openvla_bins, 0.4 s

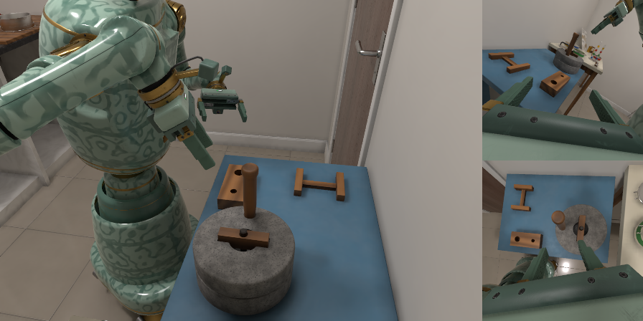R -62 -17 608, 45 70 55, 13 56 -82, 58. L -49 -128 1004, 22 67 -71, -96 1 -28, 110. Camera 599, -2 -82 -57

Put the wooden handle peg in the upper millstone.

done
